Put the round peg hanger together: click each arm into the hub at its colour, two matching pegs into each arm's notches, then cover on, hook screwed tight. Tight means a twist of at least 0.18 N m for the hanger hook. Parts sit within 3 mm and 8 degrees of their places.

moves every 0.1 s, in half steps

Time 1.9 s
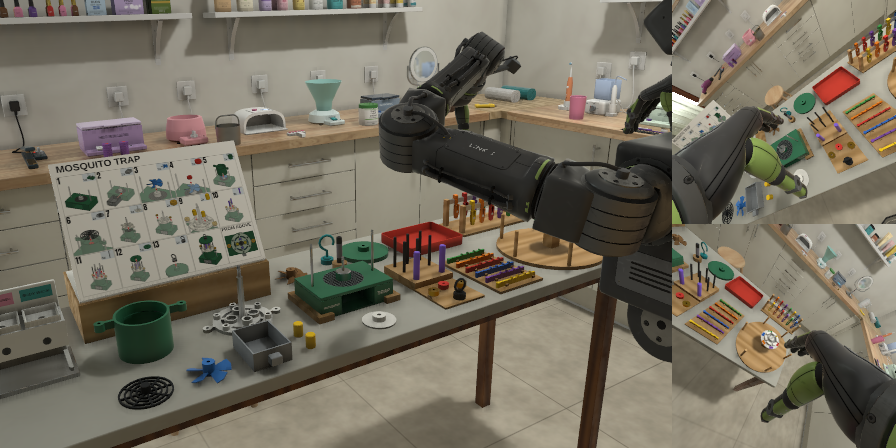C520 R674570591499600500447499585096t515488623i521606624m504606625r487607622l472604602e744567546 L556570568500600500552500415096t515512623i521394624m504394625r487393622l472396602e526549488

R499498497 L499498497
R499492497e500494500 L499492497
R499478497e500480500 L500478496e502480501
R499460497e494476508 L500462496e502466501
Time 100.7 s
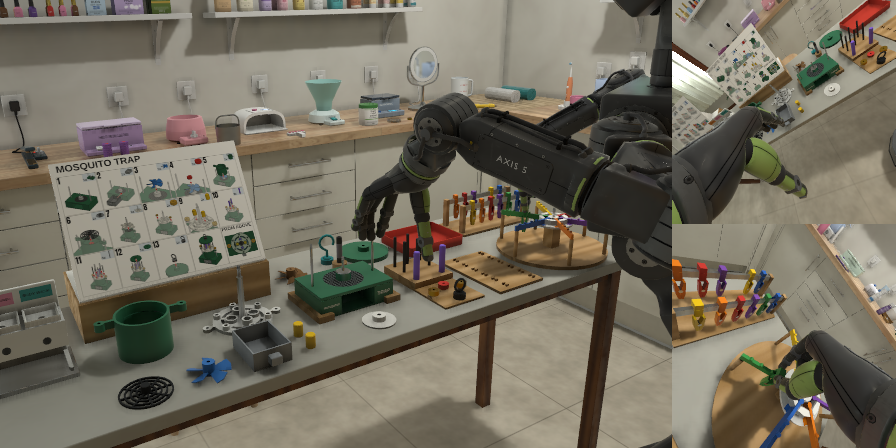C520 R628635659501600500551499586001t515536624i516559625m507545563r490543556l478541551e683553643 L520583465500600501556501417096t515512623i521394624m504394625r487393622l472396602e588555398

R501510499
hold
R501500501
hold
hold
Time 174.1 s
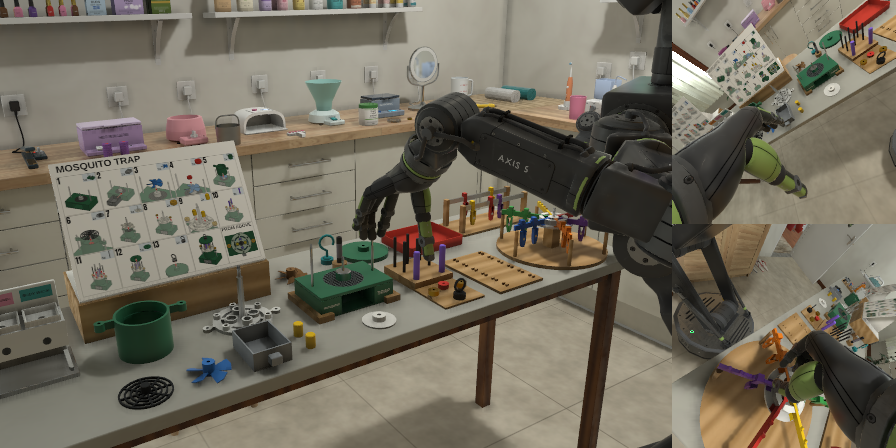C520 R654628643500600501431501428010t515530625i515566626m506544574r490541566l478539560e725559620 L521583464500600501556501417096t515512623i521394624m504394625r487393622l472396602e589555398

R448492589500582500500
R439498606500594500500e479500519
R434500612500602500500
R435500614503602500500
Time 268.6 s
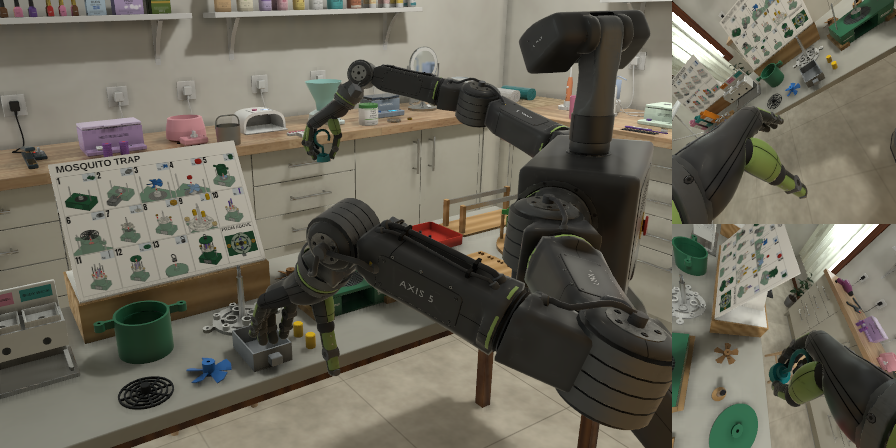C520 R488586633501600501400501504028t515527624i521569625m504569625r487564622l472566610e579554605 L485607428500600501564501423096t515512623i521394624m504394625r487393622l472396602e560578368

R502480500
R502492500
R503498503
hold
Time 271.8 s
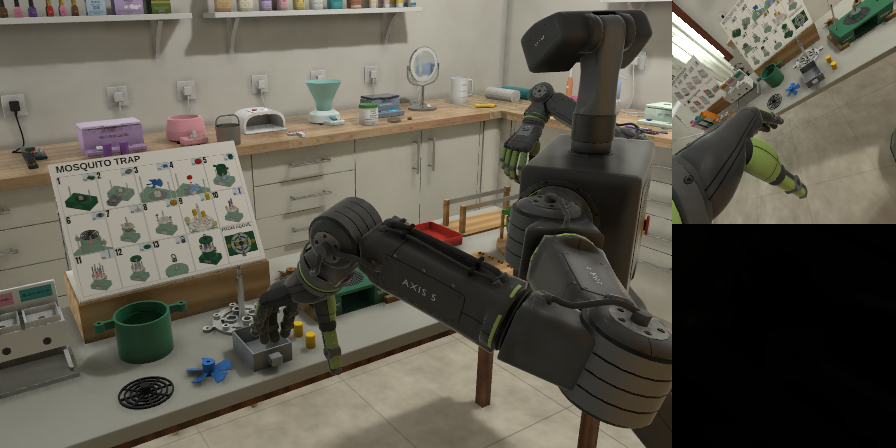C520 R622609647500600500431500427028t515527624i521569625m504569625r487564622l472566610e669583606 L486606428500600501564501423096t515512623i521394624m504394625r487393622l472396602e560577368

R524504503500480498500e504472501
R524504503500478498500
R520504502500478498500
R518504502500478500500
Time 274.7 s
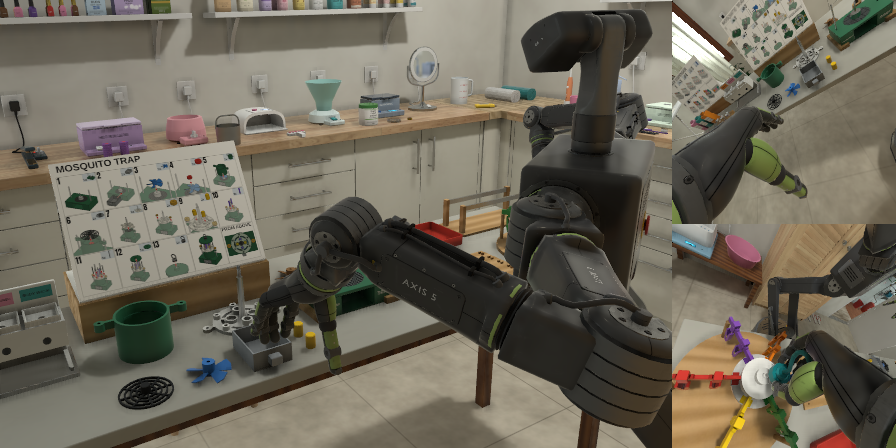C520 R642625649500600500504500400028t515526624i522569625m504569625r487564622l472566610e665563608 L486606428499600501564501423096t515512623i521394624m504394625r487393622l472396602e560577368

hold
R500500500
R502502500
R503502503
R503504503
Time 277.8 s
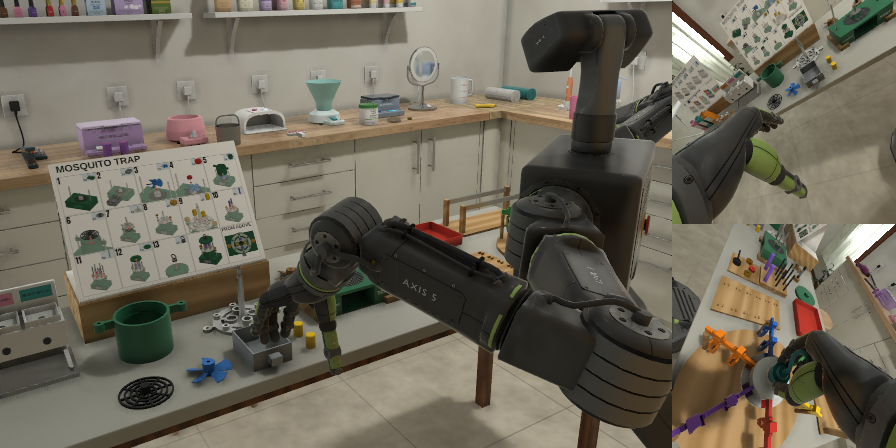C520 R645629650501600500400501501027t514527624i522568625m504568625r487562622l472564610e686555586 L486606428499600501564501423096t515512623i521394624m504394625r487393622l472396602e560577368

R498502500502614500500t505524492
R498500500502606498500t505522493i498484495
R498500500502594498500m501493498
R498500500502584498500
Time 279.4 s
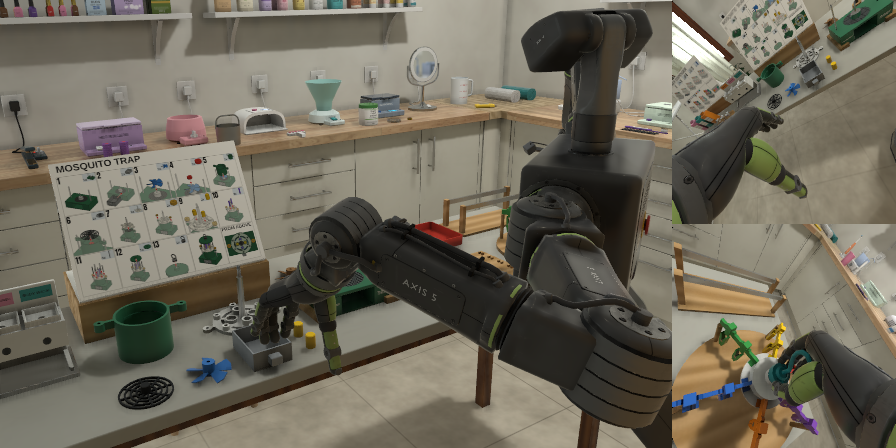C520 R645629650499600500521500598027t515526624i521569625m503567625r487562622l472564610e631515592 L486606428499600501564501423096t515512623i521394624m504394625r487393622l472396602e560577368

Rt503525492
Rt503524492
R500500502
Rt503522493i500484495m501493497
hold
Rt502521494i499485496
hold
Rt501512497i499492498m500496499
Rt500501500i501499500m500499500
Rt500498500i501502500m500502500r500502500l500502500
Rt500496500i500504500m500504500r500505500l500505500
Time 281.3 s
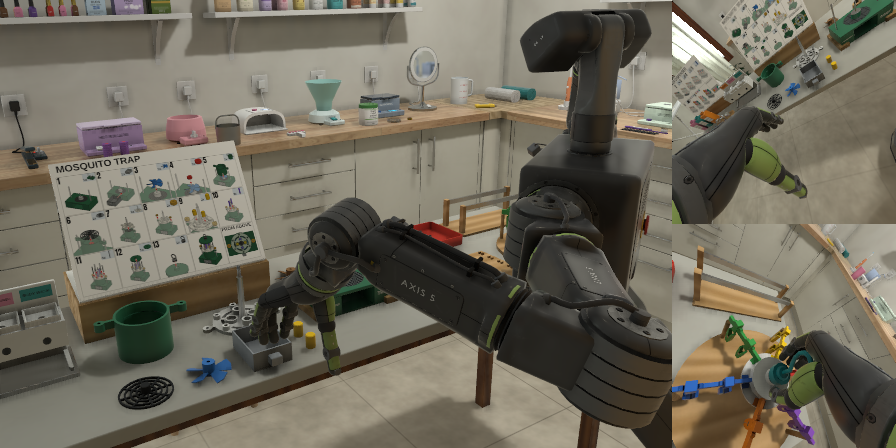C520 R644629650500600500504500600045t515517625i522577626m504577626r487577622l472579610e637515591 L485607428500600501564501423096t515512623i521394624m504394625r487393622l472396602e560577368

R500500500498444500500
R502500500500446500500
R500500500500452500500
R500500500500456500500
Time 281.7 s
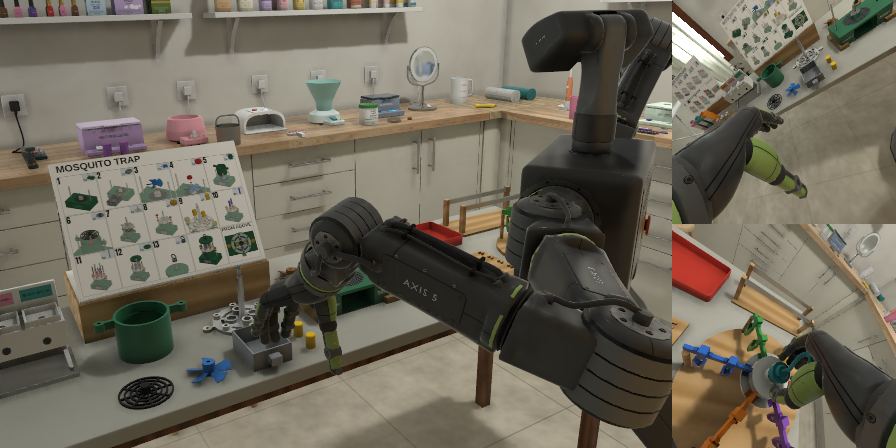C520 R645629650501600500466500594044t515518625i522576626m504577626r487577622l472579610e665522582 L486606428500600501564501423096t515512623i521394624m504394625r487393622l472396602e560577368

R500500502500456500500e621588451
R498500502498454500500e601598459
R498500502498444502500e583608469
R498500502500436502500
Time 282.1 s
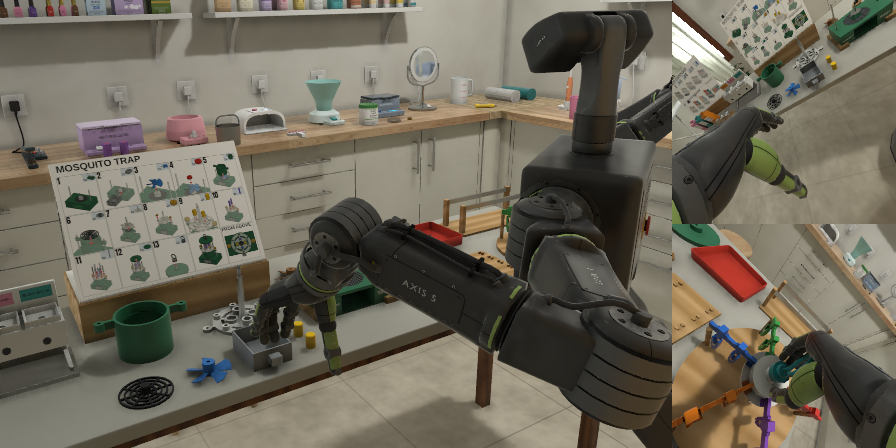C520 R645630650500600500433500574044t515518625i522576626m504577626r487577622l472579610e688543574 L485607428500600501564501423096t515512623i521394624m504394625r487393622l472396602e560578368

R496498501500428500500
R498498500498416500500
R498500500498402500500
R498500502498396500500e475558568
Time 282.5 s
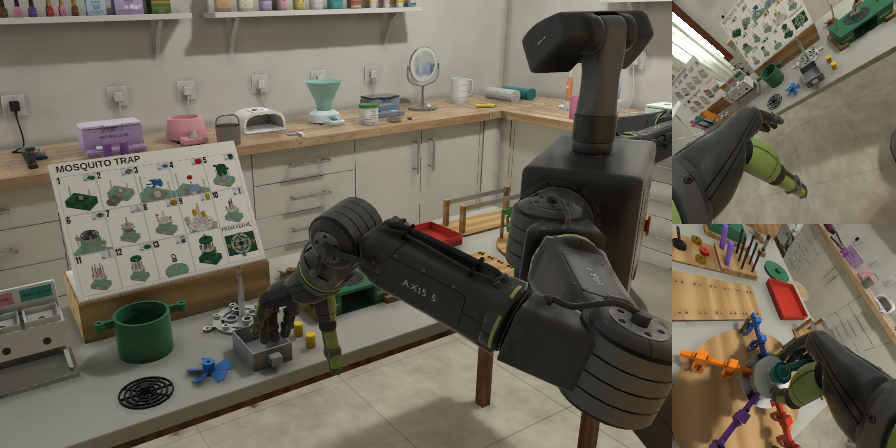C520 R645630650500600500402500517044t515518625i522576626m504577626r487577622l472579610e693564578 L486606428500600501564501423096t515512623i521394624m504394625r487393622l472396602e559578369

R498498502498394500500
R498498502498394500500
R498498502498394500500
R498498500498394498500e435508572
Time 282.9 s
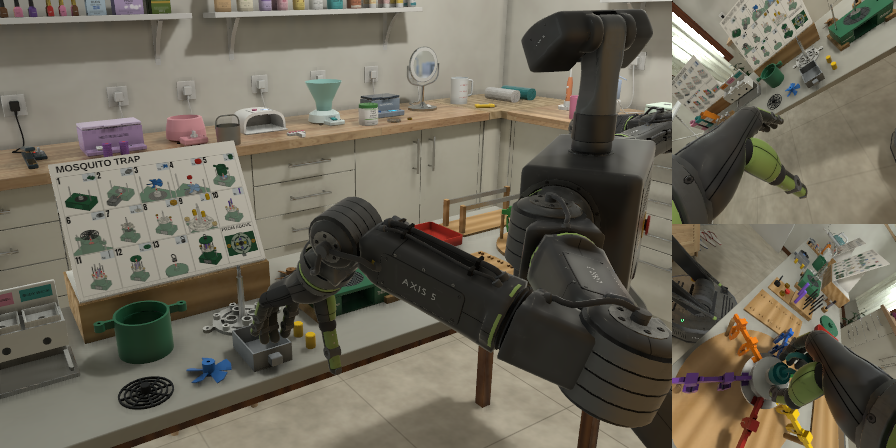C520 R645629650499600500419500442044t515518625i522576626m504577626r487577622l472579610e682571595 L486606428500600501564501423096t515512623i521394624m504394625r487393622l472396602e560577368

R498498500498398498500
R498500500498410498500
R498500502498424498500t500508500i499492500m500492500r500492500l500494500
R500500500498444498500t500504499i499497499m501498499r500494500l500493500
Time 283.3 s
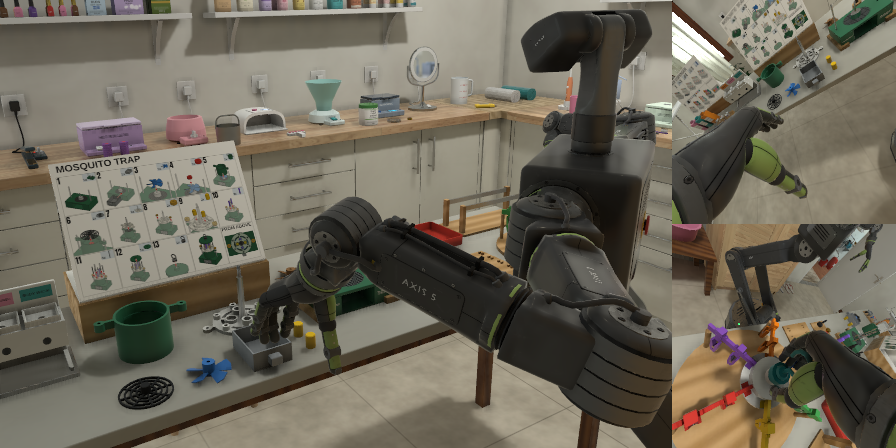C520 R645629650499600500468500405037t515521625i521573626m504573626r487573622l472576610e671573606 L486606428500600501564501423096t515512623i521394624m504394625r487393622l472396602e560577368

R498500500500464498500t501515497i499492498m501495498r500494500l500493500
R498500500500484498500t500504500i500495500m500494500r500494500l500495500
Rt500497501i500497501m500496501l501495500
R498498500i501503501m500496501
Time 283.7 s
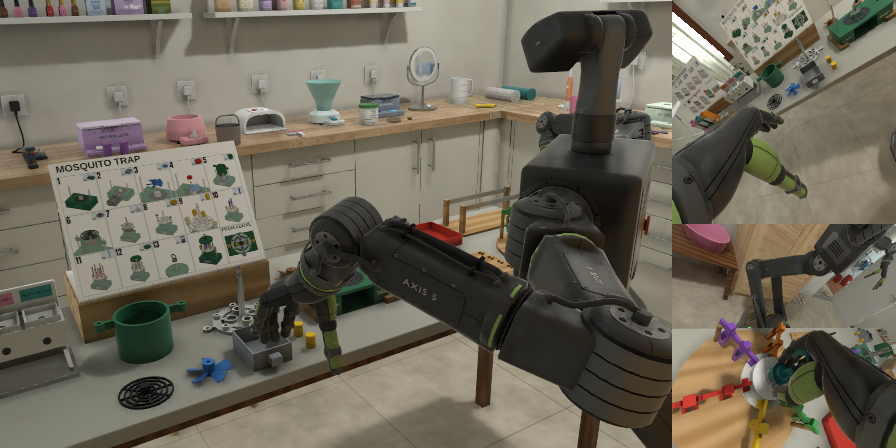C520 R645629650500600500479500402031t515523625i521570626m504569626r487566622l472569610e669573607 L486606428499600501564501423096t515512623i521394624m504394625r487393622l472396602e560577368

Rt501511498i500496499m500499499
R498500502500502500500t502524493i500489497m500496498
R498500500500514500500t503529490i499485496m500494497
R498498498500530500500t502521494i500489497
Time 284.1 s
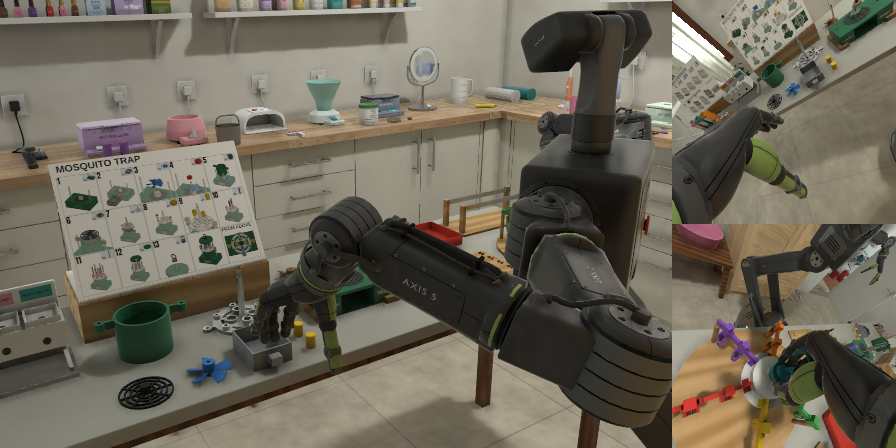C520 R645630650500600500472500404027t515527624i521569625m504568625r487565622l473568610e670573607 L486606428499600501564501423096t515512623i521394624m504394625r487393622l472396602e560577368

R498498498500552500500t503523493i499485496m500492497r500498500l500498500
R498498498500574498500t503526491i499484495m501491497
R498498498502594498500t504530489i499482495m501491497
R498500498502608500500t504531488m501490497
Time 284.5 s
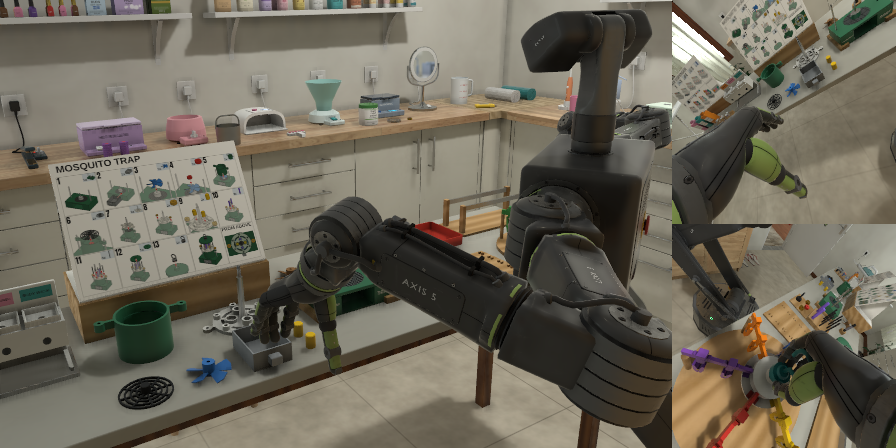C520 R645630650501600500424501435026t514527624i521569625m504568625r487563622l473566610e677570601 L486606428500600501564501423096t515512623i521394624m504394625r487393622l472396602e560577368

R498500498502614500500t505531488
R498500498502616500500i499482494
R497500497502614500500
R497500497502614500500
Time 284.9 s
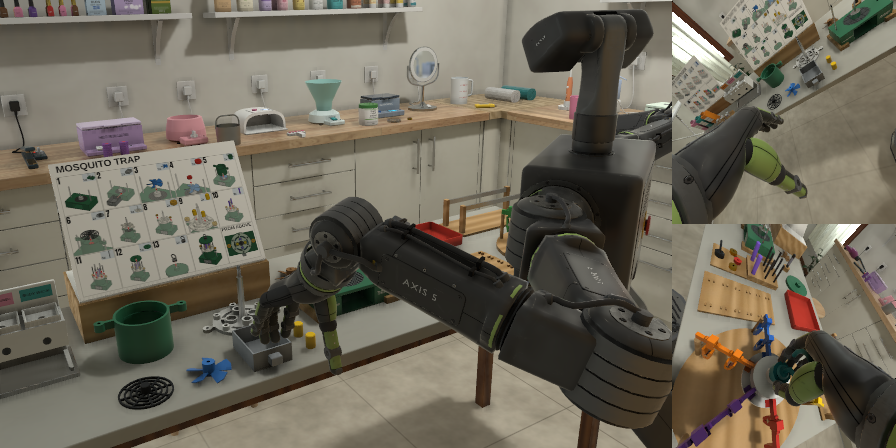C520 R645630650501600500401501514026t514528624i521569625m504568625r487563622l473566610e690565584 L486606428499600501564501423096t515512623i521394624m504394625r487393622l472396602e560577368

R498500500502614500500t505529489i499482495
R498498500502608500500e494402452
R496498499502584500500
R496498499502560500500t505527490i498483495m500491497
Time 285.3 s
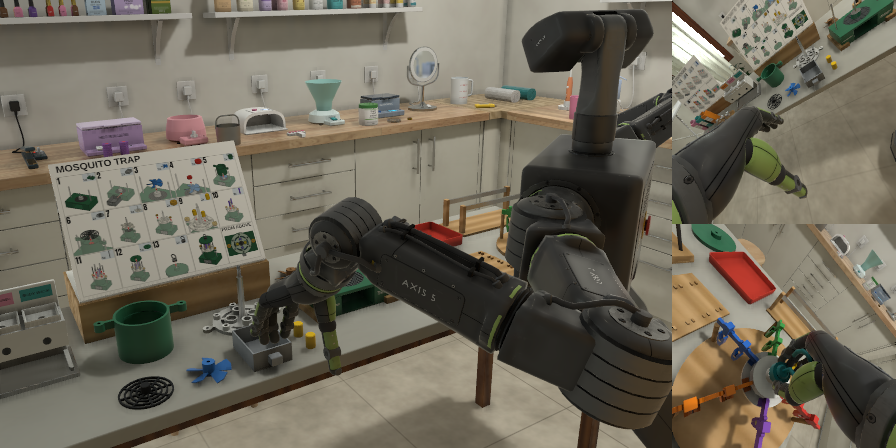C520 R645630650501600500433501574026t514528624i522569625m504568625r487563622l473566610e690547574 L485607428500600501564501423096t515512623i521394624m504394625r487393622l472396602e559577368

R498498502502548500500e460428505
R498498502502546500500t505526491i499483495
R498496502502546500500
R498496502500542500500m501492497
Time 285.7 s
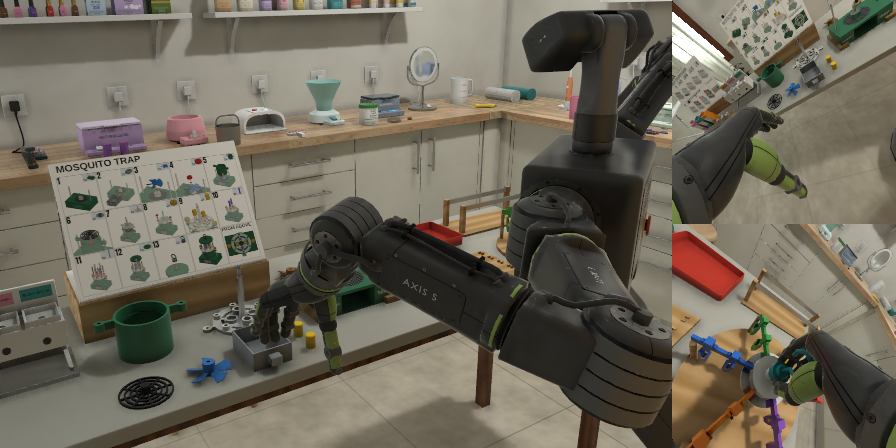C520 R645630650500600500462500592026t515528624i521569625m504568625r487563622l473566610e676529578 L486606428499600501564501423096t515512623i521394624m504394625r487393622l472396602e560577368

R496496501500540500500t504525491i499484495e377428547
R496496501500538500500
R496496501500538500500t502518494i499489497m500495498
R496496501502536500500t501505499i500497500m500498500
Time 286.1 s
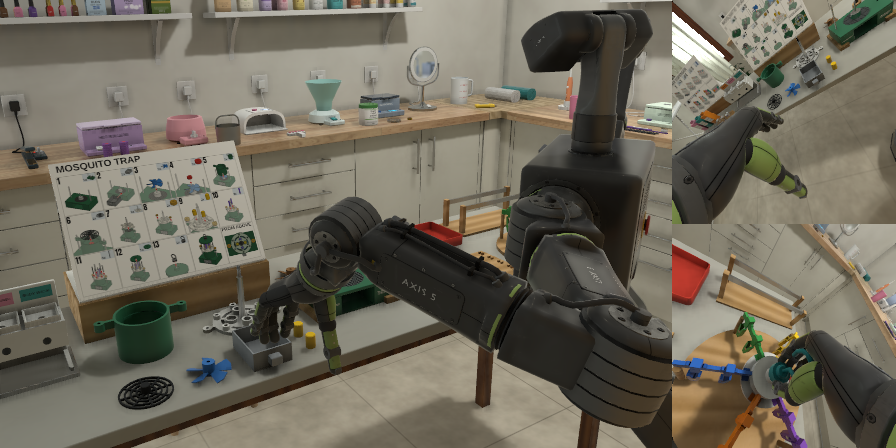C520 R645630650500600500489500599027t515527624i521569625m504568625r487563622l473566610e650517588 L485606428499600501564501423096t515512623i521394624m504394625r487393622l472396602e560577368

R498496502502530498500t500499500i500501500m500501500r500501500l500501500
R498498502500516498500t501497500i500504500m500503500r500504500l500504500
R498498502t501495500i500506500m500505500r500507500l500507500
Rt501491500i500508500m500509500r500512500l500512500
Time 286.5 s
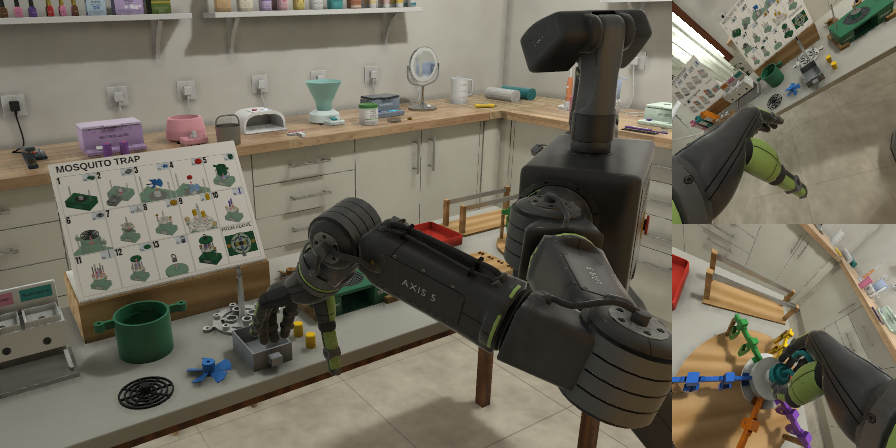C520 R644630650500600501500499600036t515522624i521574625m504572625r487569622l473571610e639516591 L485607428500600501564501423096t515512623i521394624m504394625r487393622l472396602e560577368

Ri500503500m500506500r500510500
Rt500496500m500503500
R498500500500498500500
R498500500500486500500t500501500m500499500
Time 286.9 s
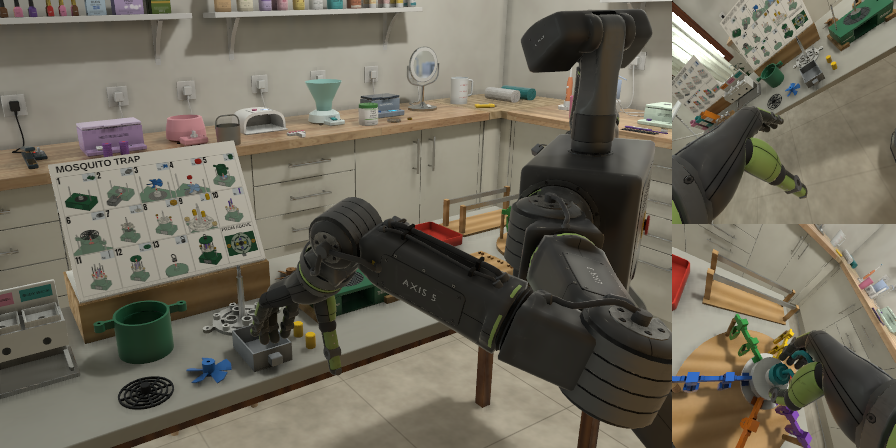C520 R644630650500600501498499600045t515516624i521576625m504577625r487577622l473579610e640515591 L485607428500600501564501423096t515512623i521394624m504394625r487393622l472396602e560577368

R500500500498474500500
R502500500498468500500
R502500500500466500500
R500500500500468500500
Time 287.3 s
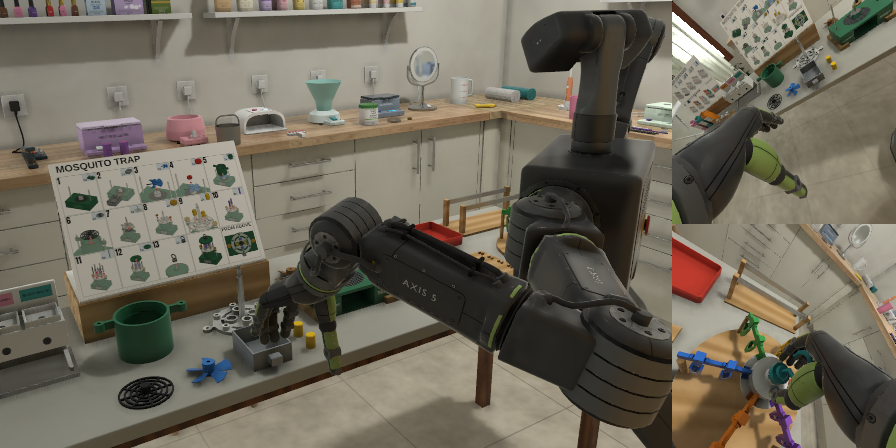C520 R645630650500600501474500597044t515517624i521576625m504576625r487577622l473579610e657519586 L486606428500600501564501423096t515512623i521394624m504394625r487393622l472396602e560577368

R500500500498468500500
R500500502498466500500
R500500502500466500500e611594453
R498500500500464500500e577584466
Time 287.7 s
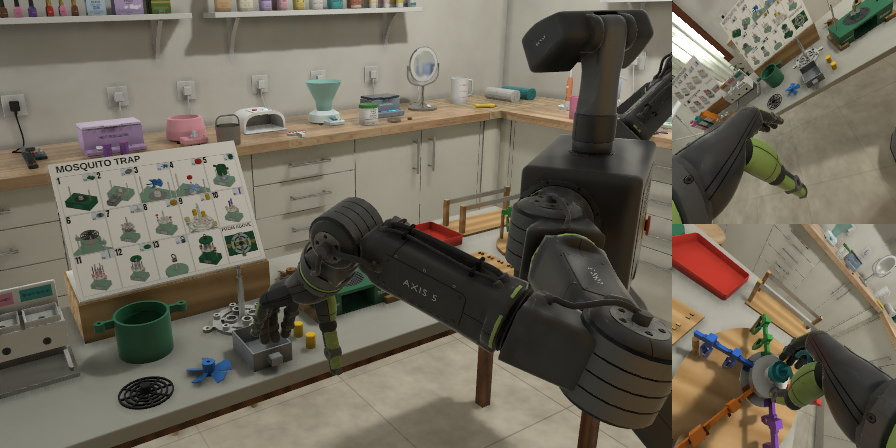C520 R645630650501600500451500587044t515517624i521576625m504576625r487577622l473579610e682535575 L486606428499600501564501423096t515512623i521394624m504394625r487393622l472396602e560577368

R496500499498462500500e554574479
R494498501500460502500e542570487
R496498501500462502500
R500498502500448500500
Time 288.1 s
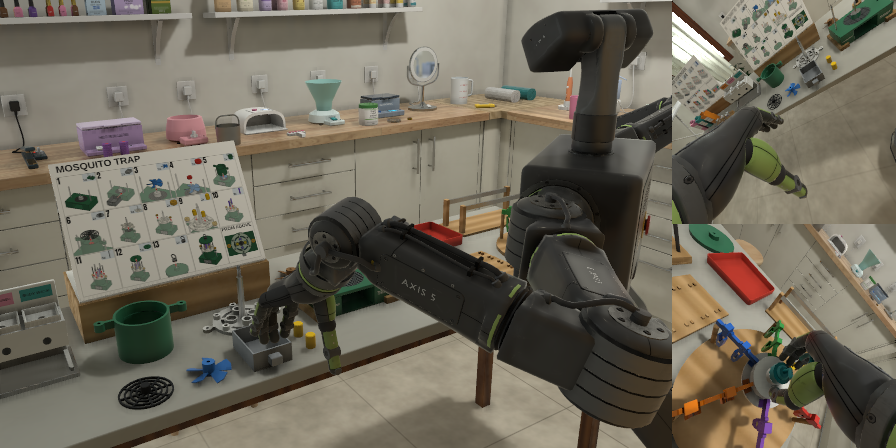C520 R645630650500600500427500568044t515517624i521576625m504576625r487577622l473579610e692550572 L485606428500600501564501423096t515512623i521394624m504394625r487393622l472396602e559577368

R500500502498420500500
R500500502498398500500e498588547
R498500502500390500500
R498500502500388500500
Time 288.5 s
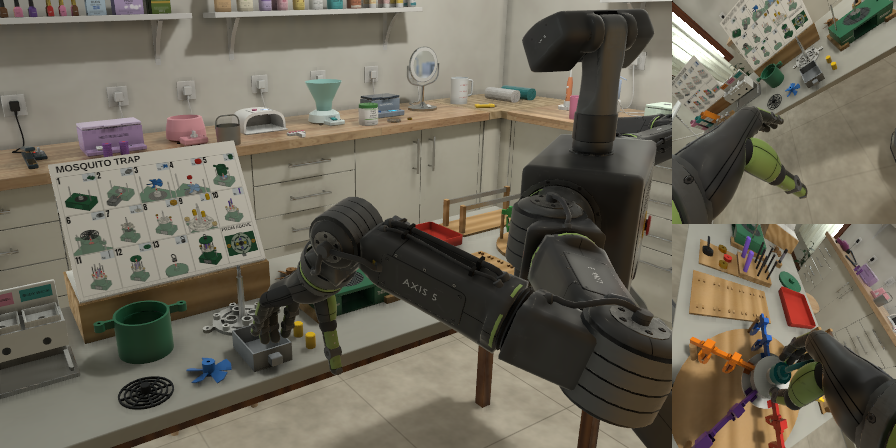C520 R645630650500600501400500501044t515517624i521576625m504576625r487577622l473579610e692568581 L486606428499600501564501423096t515512623i521394624m504394625r487393622l472396602e560577368

R498498502498386500500
R500498502498386498500e431506589
R498498502498388498500
R498500500498394498500
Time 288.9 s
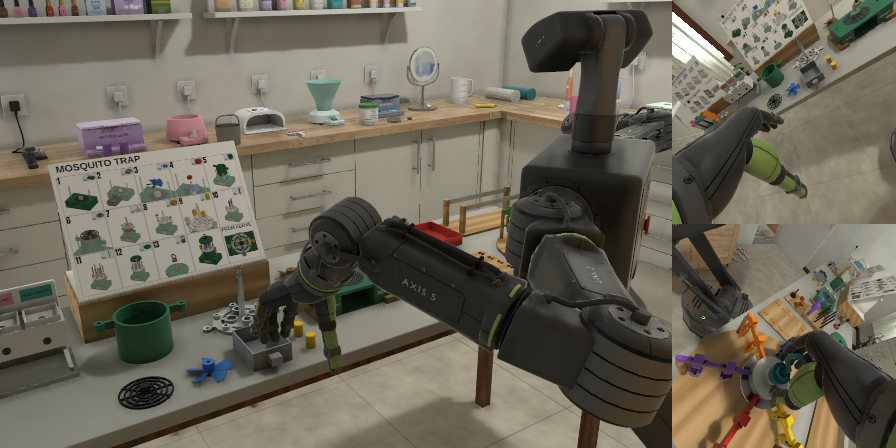C520 R645629650499600501433500426044t515517624i521576625m504576625r487577622l473579610e678571599 L485606428500600501564501423096t515512623i521394624m504394625r487393622l472396602e560577368

R498500500498406498500
R500500500498426498500t500511500i500489500m500489500r500489500l500491500
R500500500499448496500t500507499i499496499m500498499r500494500l500494500
R498500500499468496500t500502500i500497500m500497500l500500499
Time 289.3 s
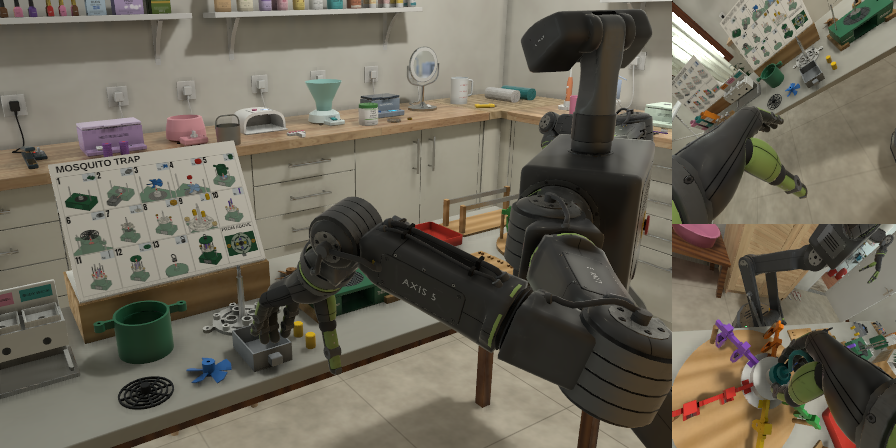C520 R645630650500600500476500403032t515523624i521570625m504571625r487570622l473572610e670573606 L486606428499600501564501423096t515512623i521394624m504394625r487393622l472396602e560577368

R496498501500486498500t500501500i500498500m500499500r500494499l500493500
Rt501512498i500492499m500494499
Rt502522494i499487497m501492498r500496500l500494500
Rt502523493i499487496r500498500l500498500
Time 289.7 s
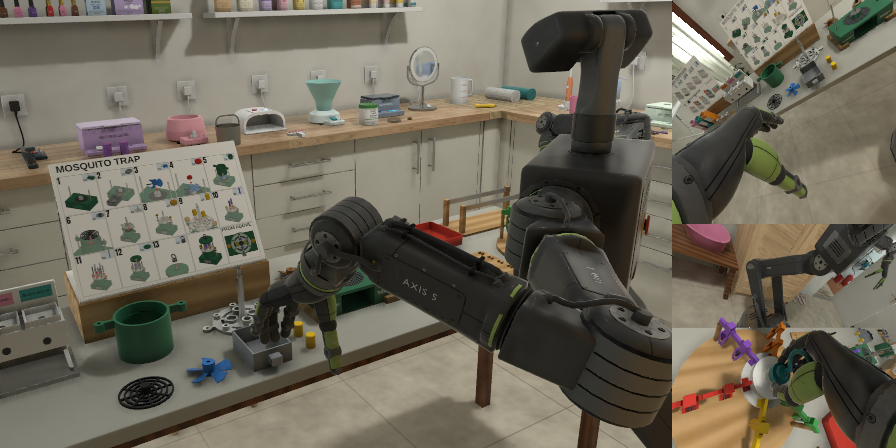C520 R645630650500600500479500402028t516526624i521569625m504568625r487565622l472567609e669573607 L486606428499600501564501423096t515512623i521394624m504394625r487393622l472396602e560577368

R498498500500504500500i499486496m500494498r500498500l500498500
R498498498500514500500t501521494m500493498
R498498498500530500500t501522493
R498498498500552500500i499486496
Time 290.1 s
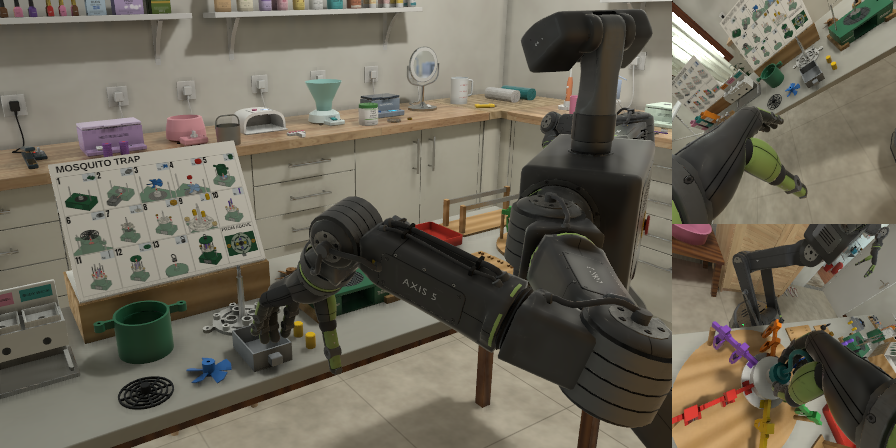C520 R645630650500600500464500407028t515526624i521568625m504568625r487563621l472565610e670573606 L486606428499600501564501423096t515512623i521394624m504394625r487393622l472396602e560577368

R498500500500574500500t503523493
R498500500500594498500t503525492i499485496m501492498
R498500498502606498500t504528490i500483495m501491497
R498500498502612500500t504531489i499481495
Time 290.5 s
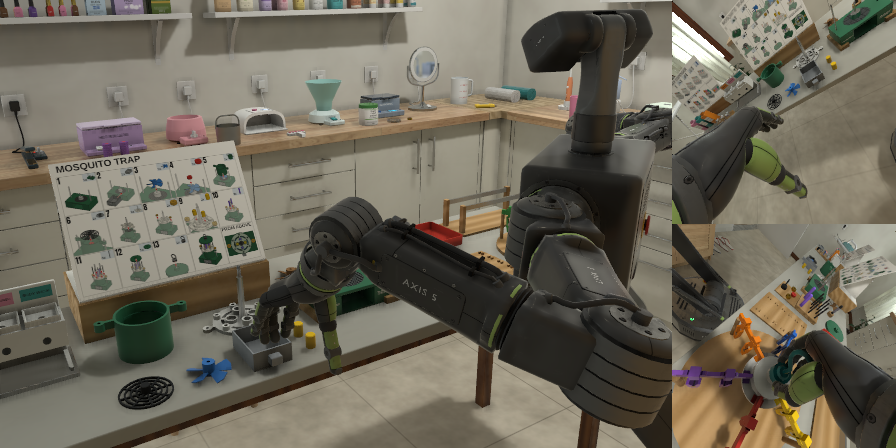C520 R645630650501600500412501453027t514526624i522568625m504568625r487563621l472565610e680570597 L486606428499600501564501423096t515512623i521394624m504394625r487393622l472396602e560577368

R498500500502614500500m500490497
R498500500502612500500
R498500500502612500500
R498500500502612498500t505527490i499483494m501491497
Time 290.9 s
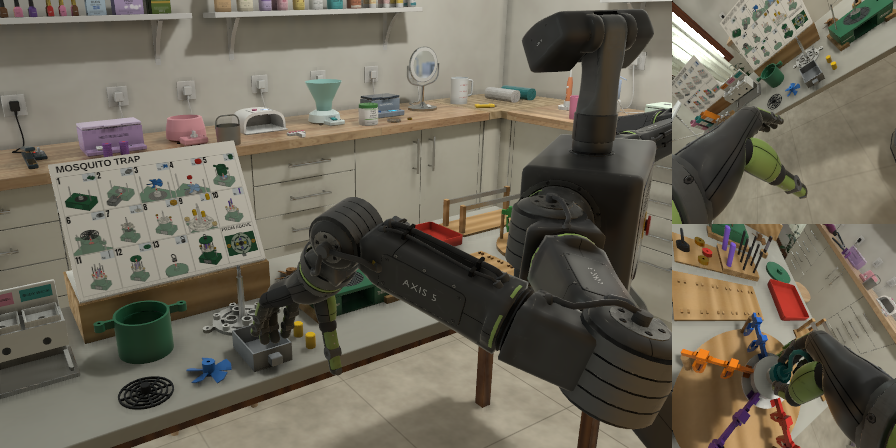C520 R645630650500600499406500535027t514527624i521569626m503568625r487563621l472565610e692563579 L486606428499600501564501423096t515512623i521394624m504394625r487393622l472396602e560577368

R498500500502606498500t504525491i500484495
R498500502502580500500t504523492i500485495m501492497
R498498502502554500500t503522493i499485496
R498498502502540498500
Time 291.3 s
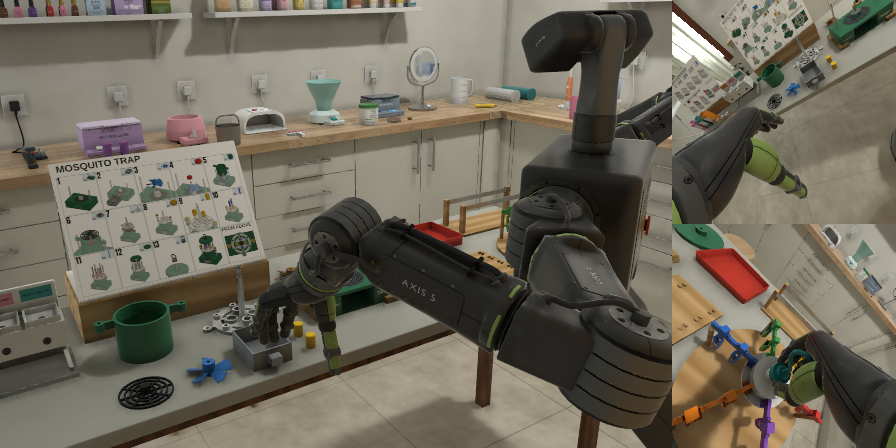C520 R645630650500600500438500579027t515526624i522568625m504568625r487563621l472565610e689545573 L485606428500600501564501423096t515512623i521394624m504394625r487393622l472396602e559577368

R498498502500540498500t504524492i499485496e452428514
R500498502500540498500
R498496502500538500500
R498496502500538500500t503525491i498483495m500491497
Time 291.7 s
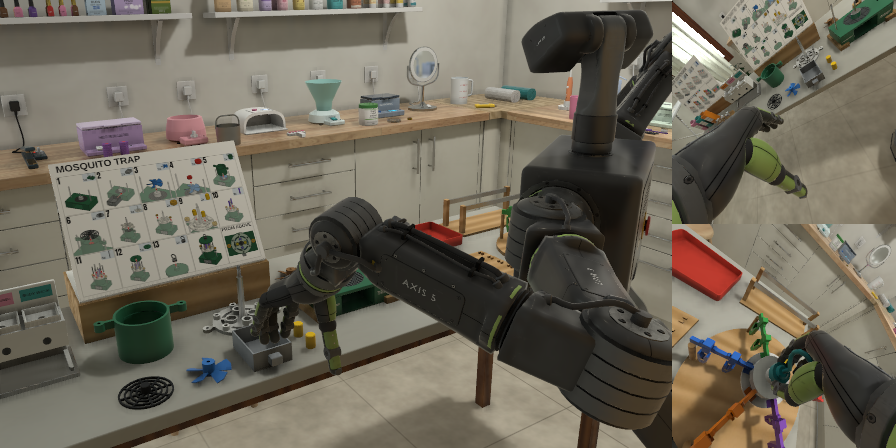C520 R645630650500600500464500593027t516526624i522569626m504568625r487563621l472565610e675528579 L485606428499600501564501423096t515512623i521394624m504394625r487393622l472396602e560578368

R496496501500538500500
R496496501502538498500
R498498502502536498500t501516495i500490497m500495498
R498498502500534500500t500503500i501498500m500499500
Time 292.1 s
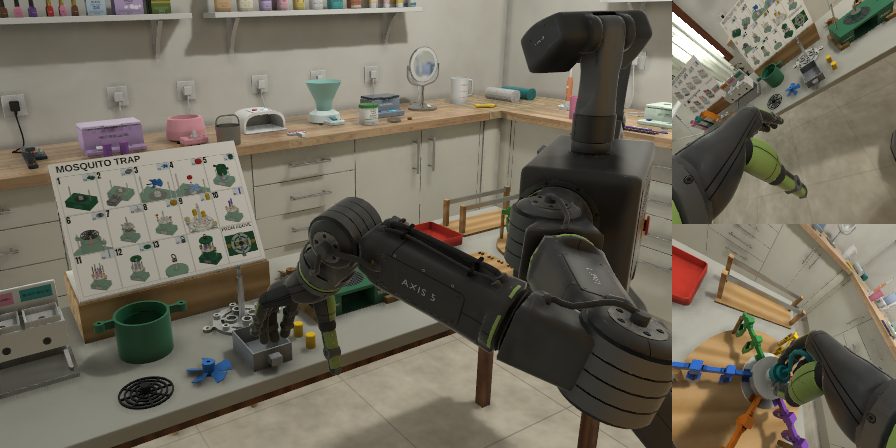C520 R645630650500600500491500600028t515526624i522568625m504568625r487563621l472565610e648517588 L485606428500600501564501423096t515512623i521394624m504394625r487393622l472396602e560578368

R498498502500526500500t501499500i501502500m500502500r500502500l500502500
R498498500500514500500t501497500i500504500m500504500r500504500l500504500
R500498500t501492500i500508500m501508500r500512500l500511500
Rt500492500i499507500r500512500l500512500
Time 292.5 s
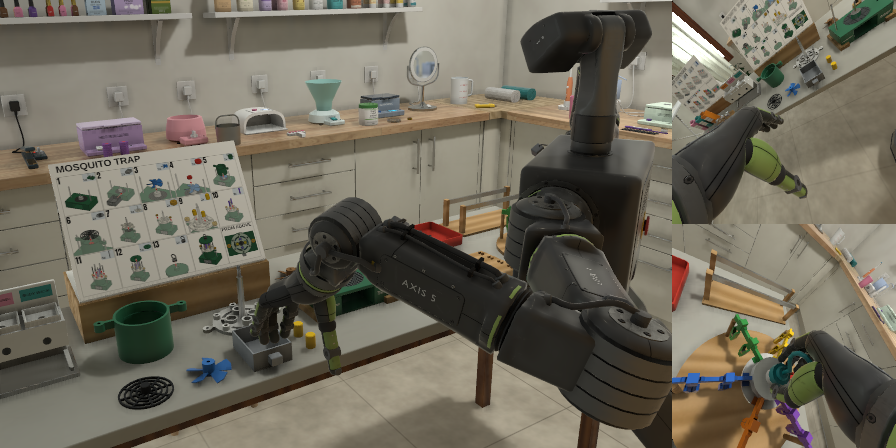C520 R645630650500600500500500600040t516520624i522574626m504574625r487571621l472572610e640516591 L485606428500600501564501423096t515512623i521394624m504394625r487393622l472396602e560578368

Rt500495500i499504500m500504500
Rt499499500
hold
R498500502500490500500i500499500
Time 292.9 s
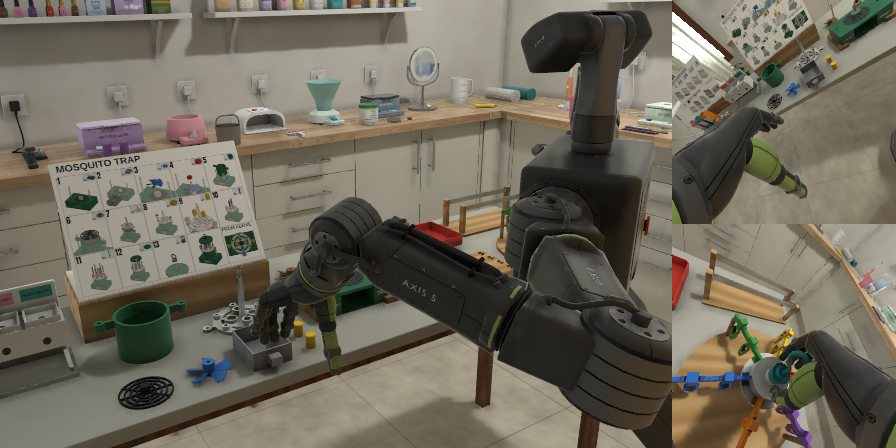C520 R645630650500600500499500600045t515517624i521577626m504576625r487576621l472578610e640516591 L485606428500600501564501423096t515512623i521394624m504394625r487393622l472396602e560578368

R498500500500476500500
R500500500500468500500e570512481
R502500500498466500500
R500500500498468500500
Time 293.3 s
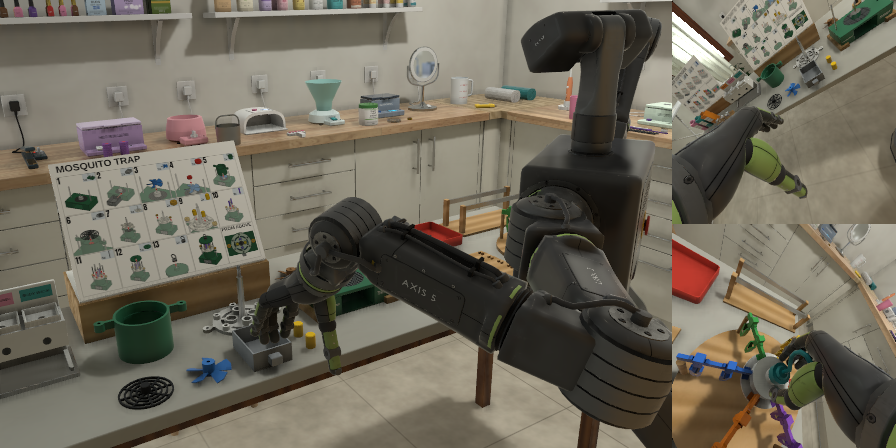C520 R645630650500600500476500597044t515517624i521576626m504576625r487576621l472578610e655518586 L485606428500600501564501423096t515512623i521394624m504394625r487393622l472396602e560577368

R500498500500468500500
R500498502500466500500e624572449
R500500502500464500500
R496502499498462500500
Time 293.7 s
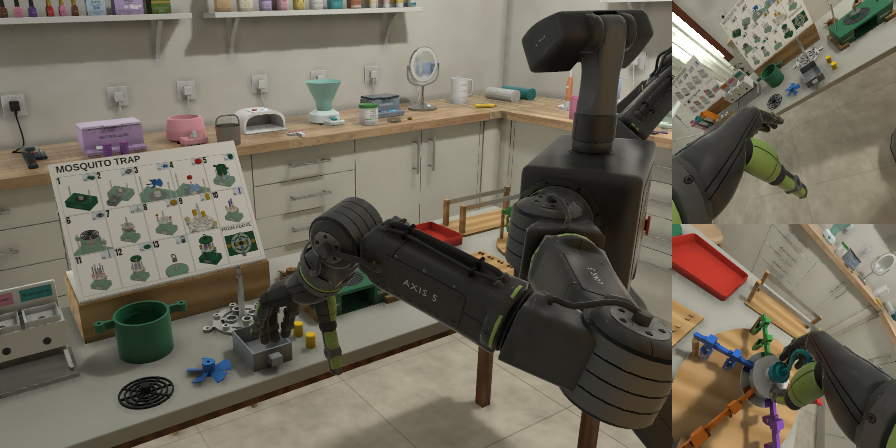C520 R645630650500600500452500588044t515517624i521576626m504576625r487576621l472578610e680533576 L486606428500600501564501423096t515512623i521394624m504394625r487393622l472396602e560577368

R498500502498460500500e567586474
R498500502500460500500
R496498501500460500500
R496498499500454500500
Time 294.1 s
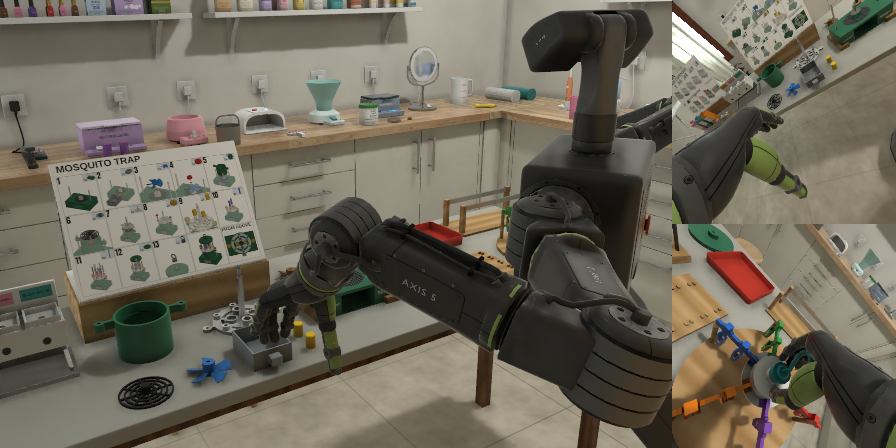C520 R645630650500600500427500569044t515517624i521576626m504576625r487576621l472578610e692550572 L485606428500600501564501423096t515512623i521394624m504394625r487393622l472396602e560577368

R500500500500428500500
R502500502498402500500e501588541
R497500503498388500500
R497500503498384500500
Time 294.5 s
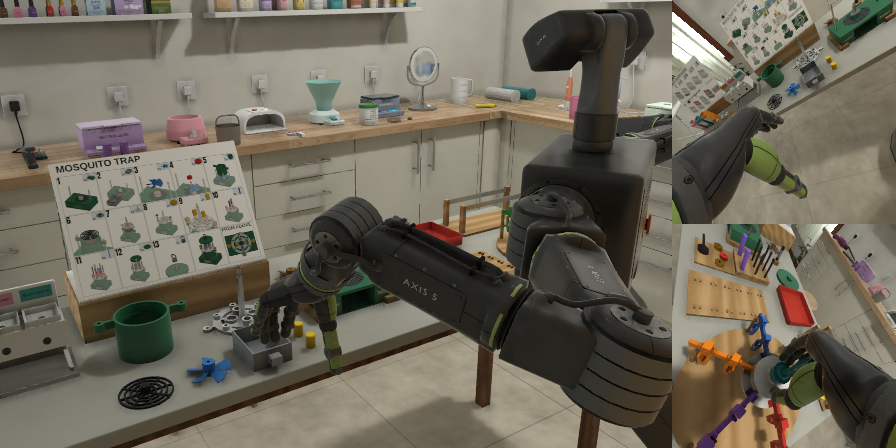C520 R645630650500600501400500503044t515517624i521576626m504576625r487576621l472578610e692568581 L486606428499600501564501423096t515512623i521394624m504394625r487393622l472396602e560577368

R498500502498384500500
R498496502498384500500e431510589
R498498502498382498500
R498500500498384498500
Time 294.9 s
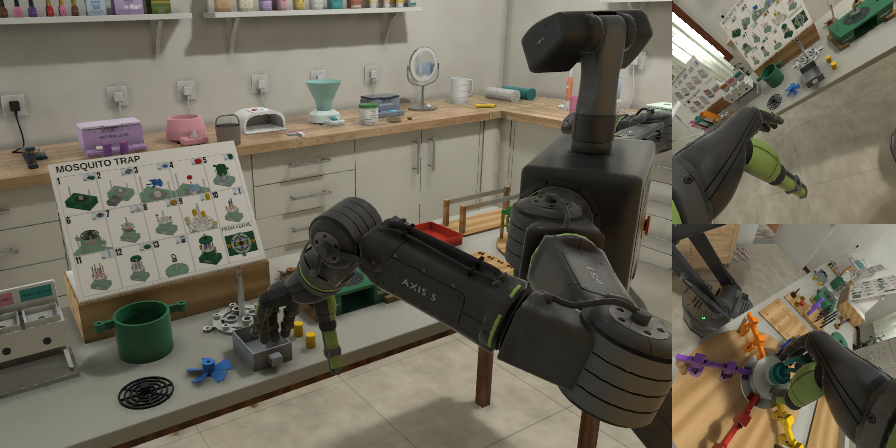C520 R645630650499600501433500426044t515517624i521576626m504576625r487576621l472578610e678572599 L485606428500600501564501423096t515512623i521394624m504394625r487393622l472396602e560577368

R498498500498398498500
R498498500498414498500t500506500i500493500m500494500r500494500l500496500
R498500500498438498500t500503500i500498500m500499500l500494500
R500500500498460498500t501514498i500493499m500496499r500494500l500494500
